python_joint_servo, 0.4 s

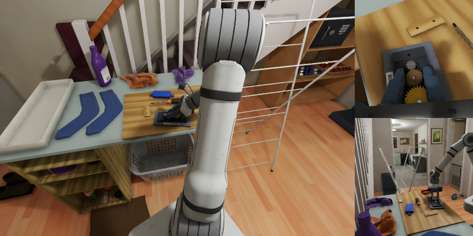R joints 43 19 124 64 59 45, 482 -162 48, 52 55 -65, 72 -69 -1, 28. Torso joints 323. Camera -8 106 567, 60 -38 -70, -53 -85 0
arm.servo_j([0.753, 0.339, 2.169, 1.110, 1.021, 0.779])
arm.gripper.move(0.028)
torso.move(0.323)

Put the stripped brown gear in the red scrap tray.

arm.servo_j([0.753, 0.310, 2.158, 1.091, 1.037, 0.818])
arm.gripper.move(0.026)
